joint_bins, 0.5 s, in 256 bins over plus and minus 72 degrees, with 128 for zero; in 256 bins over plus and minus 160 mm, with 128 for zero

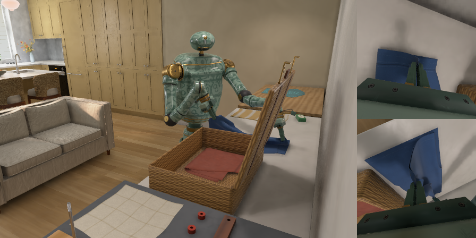R joints 23 14 -17 138 149 160 133, 386 -123 941, 27 38 -88, -41 88 25, 4. L joints 59 -9 -5 48 23 -93 65, 689 142 843, 37 0 -93, 43 -89 18, 5. Torso joints 313. Base. Camera 1549 -1096 1405, -81 50 -30, 53 85 -1

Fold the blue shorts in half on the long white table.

113 120 136 119 116 111 132 4 133 127 129 114 124 137 140 0 128 128 128 128
